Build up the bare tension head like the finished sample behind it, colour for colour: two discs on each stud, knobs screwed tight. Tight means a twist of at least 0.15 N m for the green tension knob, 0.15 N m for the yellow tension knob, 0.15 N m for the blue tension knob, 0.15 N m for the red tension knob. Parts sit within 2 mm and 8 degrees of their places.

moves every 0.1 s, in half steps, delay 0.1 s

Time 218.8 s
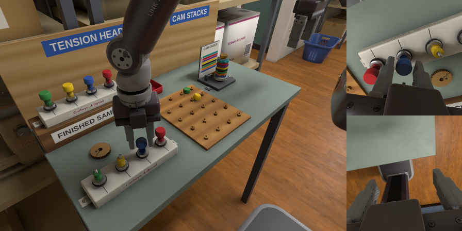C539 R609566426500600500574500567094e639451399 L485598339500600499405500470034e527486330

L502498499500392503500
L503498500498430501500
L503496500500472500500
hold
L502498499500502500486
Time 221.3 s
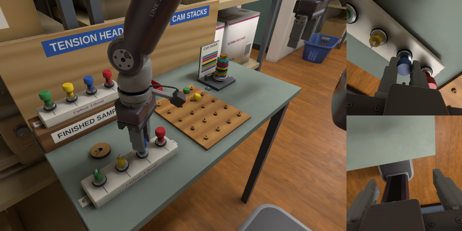C539 R609566425500600500574500567094e639451399 L485598339500600500540500592024e527486330

L501498502500616500500
L501498502500616500500
L501498502500616500500
L501498502500616500500
L501498502500616500500
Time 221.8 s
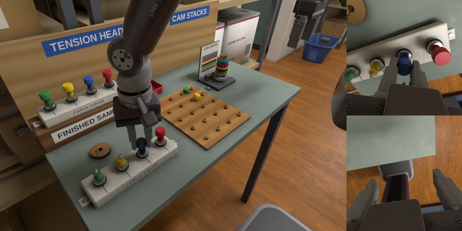C539 R609566425500600500574500567094e639451399 L485598338500600500599500512024e527486330

L501498502500616500500
L502498503500616500500
L502498503500616500500
L502498503502616499500
L504498502502608499500
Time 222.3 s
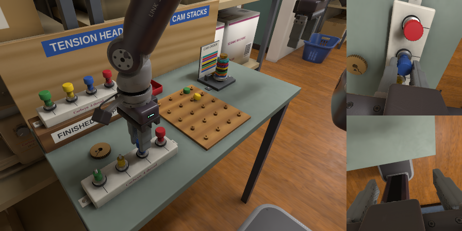C539 R609566425500600500574500567094e639451399 L485598338499600500561500420024e527486330

L504498502500570500500
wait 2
L504498502500500500500
hold
L504498502500500500510
hold
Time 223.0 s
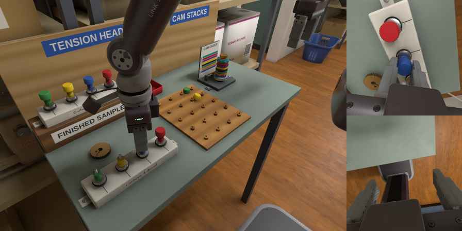C539 R609566425500600500574500567094e639451399 L485598339500600500523500403024e527486330

hold
hold
L503496498500492500500
L503498498500456500500
L502498499500416500500
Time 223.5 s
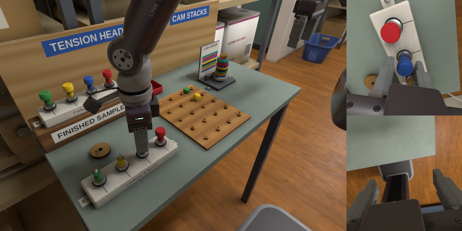C539 R609566426500600500574500567094e639451399 L485598339500600500525500403034e527486330

L503498500500396500500
L503496500500392500500
L503498500500390500500
L502498499498390501500
L502498499498392501500
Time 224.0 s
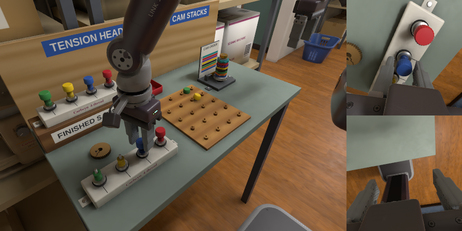C539 R609566426500600500574500567094e639451399 L485598339500600500590500456034e527486330

L503498500500392500500
L503498500500392500500
L502498499500392500500
L502496499500392500500
L503498500500392500500
